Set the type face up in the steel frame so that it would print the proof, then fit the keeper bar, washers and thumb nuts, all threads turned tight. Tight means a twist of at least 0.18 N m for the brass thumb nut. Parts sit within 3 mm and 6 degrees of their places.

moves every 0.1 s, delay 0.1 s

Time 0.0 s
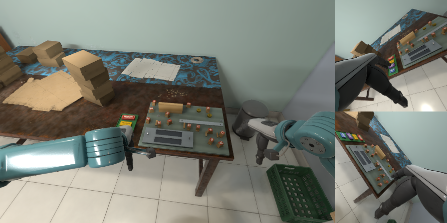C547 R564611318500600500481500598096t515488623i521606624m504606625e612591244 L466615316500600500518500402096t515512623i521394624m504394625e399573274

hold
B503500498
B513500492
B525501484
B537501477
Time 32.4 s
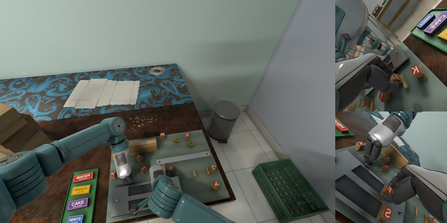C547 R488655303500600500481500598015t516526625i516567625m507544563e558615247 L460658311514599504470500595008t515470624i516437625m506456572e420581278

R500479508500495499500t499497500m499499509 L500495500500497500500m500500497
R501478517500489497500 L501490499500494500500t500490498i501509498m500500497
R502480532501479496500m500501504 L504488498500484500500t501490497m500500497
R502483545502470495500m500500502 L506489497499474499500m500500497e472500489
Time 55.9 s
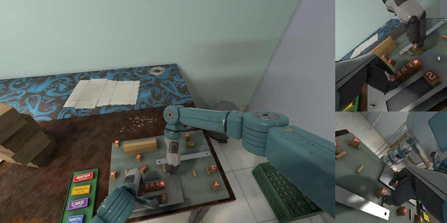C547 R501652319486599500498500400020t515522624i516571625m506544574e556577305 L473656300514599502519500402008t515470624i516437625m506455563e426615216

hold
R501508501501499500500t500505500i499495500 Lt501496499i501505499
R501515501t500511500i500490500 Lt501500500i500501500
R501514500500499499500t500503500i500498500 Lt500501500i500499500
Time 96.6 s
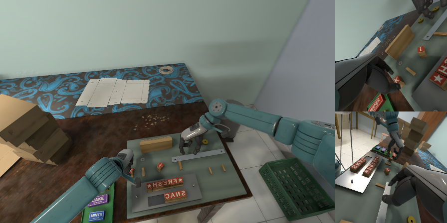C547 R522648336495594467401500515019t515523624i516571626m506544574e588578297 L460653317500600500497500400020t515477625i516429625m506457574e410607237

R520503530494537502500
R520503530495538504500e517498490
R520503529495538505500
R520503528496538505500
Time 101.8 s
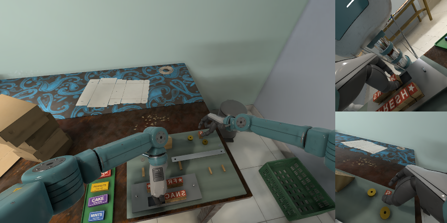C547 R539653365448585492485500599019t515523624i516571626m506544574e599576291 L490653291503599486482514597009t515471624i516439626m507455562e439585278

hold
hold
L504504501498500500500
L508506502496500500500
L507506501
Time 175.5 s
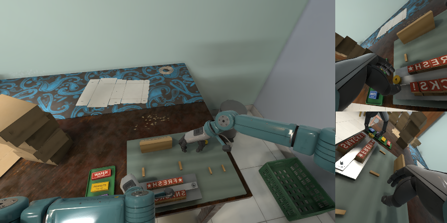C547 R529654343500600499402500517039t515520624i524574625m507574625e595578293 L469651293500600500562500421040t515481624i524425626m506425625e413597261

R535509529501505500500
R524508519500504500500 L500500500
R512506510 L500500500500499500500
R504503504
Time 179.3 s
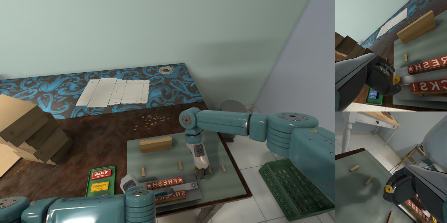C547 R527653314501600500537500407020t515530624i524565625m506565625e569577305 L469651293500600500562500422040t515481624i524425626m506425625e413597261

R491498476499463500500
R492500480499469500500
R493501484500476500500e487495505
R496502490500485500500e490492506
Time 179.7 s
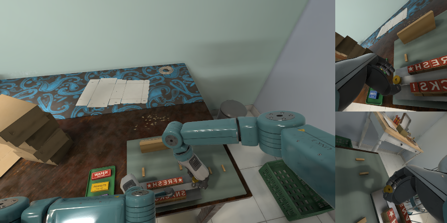C547 R523652304500600500579500439020t515530624i524565625m506565625e563576306 L469651293500600500562500422040t515481624i524425626m506425625e413597261

R498502496500493500500e493493504
R500501499
hold
hold
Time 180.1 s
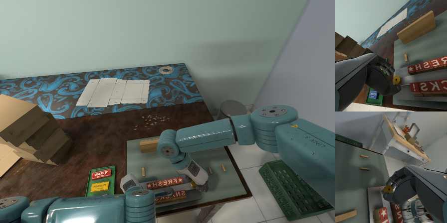C547 R523653303500600501583500445020t515530624i524565625m506565625e562574307 L469651293500600500562500422040t515481624i524425626m506425625e413597261

hold
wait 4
R501500500
R501501500
R501502500
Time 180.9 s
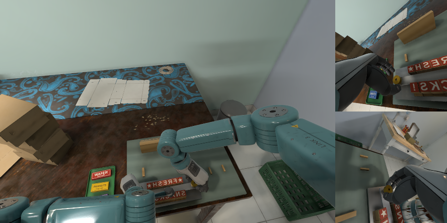C547 R523653303500600500583500444020t515530624i524565625m506565625e562574307 L469651293500600500562500422040t515481624i524425626m506425625e413597261

R500503500
R500504500
R500504500
R500504500
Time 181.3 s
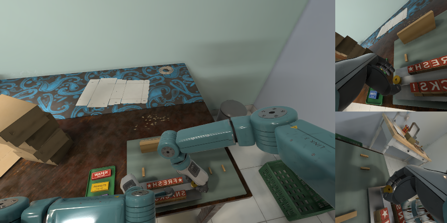C547 R523654303500600500583500444020t515530624i524565625m506565625e562575306 L469651293500600500562500422040t515481624i524425626m506425625e413597261

hold
R500502500
hold
hold
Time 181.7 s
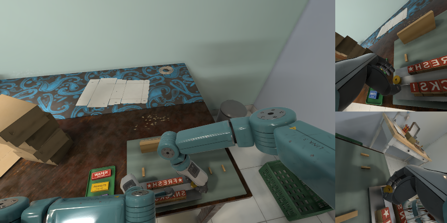C547 R523655303500600500583500444020t515530624i524564625m506564625e561576306 L469651293500600500562500422040t515481624i524425626m506425625e413597261

hold
Le501510487
L501500500e504520474
Le507523467
Le509522466
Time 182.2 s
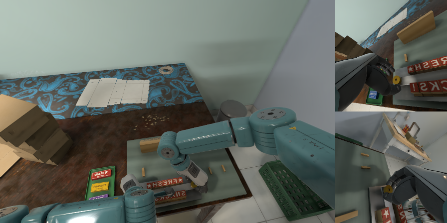C547 R523655303500600500583500444020t515530624i524564625m506564625e561576306 L469651293500600499562500422040t515481624i524425626m506425625e415603252

Le512520466
Le514518466
Le517516465
Le520514465
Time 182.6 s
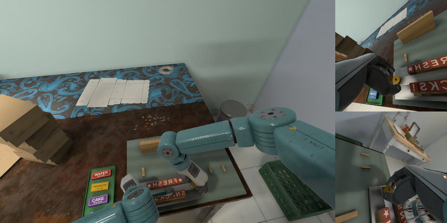C547 R523655303500600500583500444020t515530624i524564625m506564625e561576306 L469651293500600499562499422040t515481624i524425626m506425625e421611238

Le523512465
Le519509472
hold
L500500500
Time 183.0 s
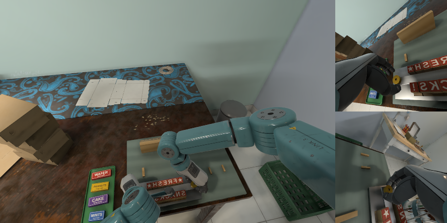C547 R523655303500600501583500444019t515530624i524564625m506564624e561576306 L469651293500600499562500422040t515481624i524425626m506425625e429614227

L500500500
hold
hold
Rt499510497m501495498 L500506500t500496500i500505500m500504500
Rt499511497i499496499 L500512500t500491500i500511500m500510500
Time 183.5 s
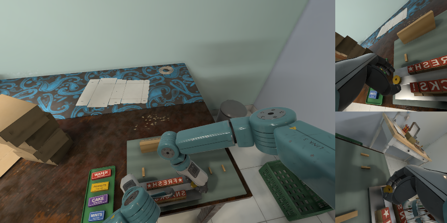C547 R523655303500600500583500444019t515530624i524564625m506564625e561576306 L469651293500600500562500422040t515481624i524425626m506425625e429614227

L500511500t500489500i500512500m500512500
L500505500501500500500t500489500i500506500m500510500
Lt500497500i500503500
Rm500494498 L500501500500501500500t500499499i500503499m500501499
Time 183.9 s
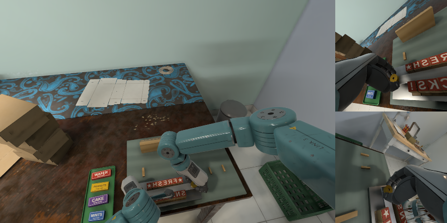C547 R523655303500600500583500444019t515530624i524564625m507564624e561576306 L469655293500600501562501422021t515472625i524436626m506436626e429614226

R501500500500502500500 L500501500500503500500t500494498i499506498m500503498
R501500500500506500500 L500501500500506500500t501489497i499507498m500505497
R500500500500514500500 L500500500500514500500t501488497
R500500500500524500500 L500500500500524500500t501488497i499507498m500506498
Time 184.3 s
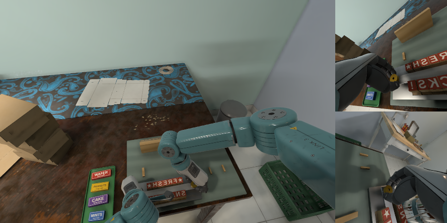C547 R523655303500600501577500436019t513530624i524564625m507564625e562576306 L469655293500600501554501416019t516471624i524437625m506437625e425614226

R500500500500538500500 L500501500500538500500
R500500500500549500500t502512497 L500501500500549500500e444479510
R500501500500554500500 L500500500499555500500
R500501500500555500500e537502489 L500501500499556500500
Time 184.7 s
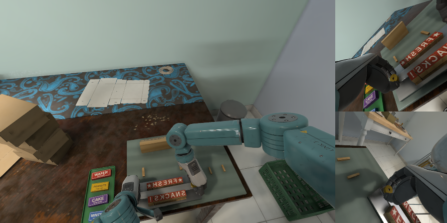C547 R523655303501600500532500405019t514530624i524564625m507565625e572579303 L469655293499600501501501400019t516471624i524437625m506437625e404606230

R500500500500555500500 L500501500499556499500
R500500500501555500500 L500501499499555499500
R500501500501553501500 L500501499499552499500
R501501500500550501500e540498478 L500501499499550500500
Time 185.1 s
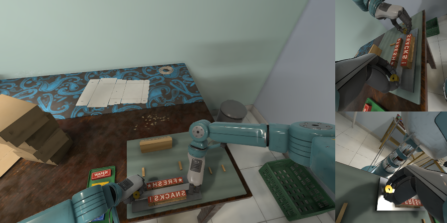C547 R523655303502600500454501411019t514530624i524564625m507564625e590579295 L469655293499600500428500430019t516471624i524437625m506437625e389590244

R500500500500547501500 L499501500499547500500
R500501500500544500500 L499501500499544500500
R500501500501543500500 L498501500499543500500
R500501500501546500500e524503472 L499501501499546500500
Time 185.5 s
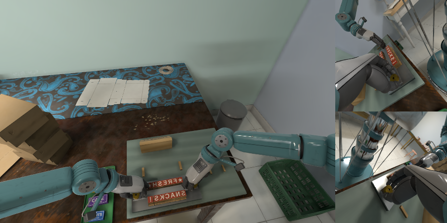C547 R523655303501600500408501460019t514530624i524564625m507565625e603578287 L469655293499600501401499490019t516471624i524437625m506437625e389578261

R499501500500549500500e520516460 L499501500499549500500
R500501500500549501500e514524455 L500501500500550500500
R500501500500547500500 L500501500500549500500
R499501500500548500500t502511497 L500501500499550501500
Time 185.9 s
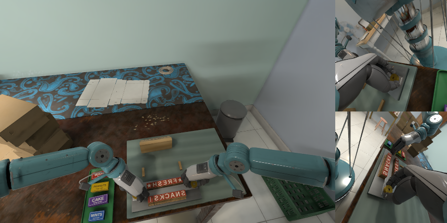C547 R523655303501600499404501527019t514530624i524564625m507565625e609586270 L469655294500600501417499556019t517470624i524436625m506436625e401577272

R499501500501552500500 L500501500499553501500
R500501501501556500500 L500501500500555501500e546495523
R500501501501557500500 L500501500500556501500
R500501501500557499500 L500501500500556501500
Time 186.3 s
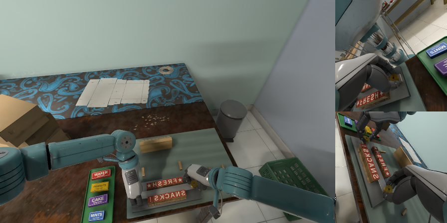C547 R523655303500600500458500591019t515530624i524564625m507564625e600601250 L469655294501600501488499599019t516470624i524436625m506436625e419576282

R500501501500557499500 L500501500500557501500t499489497i499508498e538494512
R500501500500551499500 L500500500500550501500
R500501500500540499500 L500500501500539501500
R500501500500525499500 L500501501500525501500
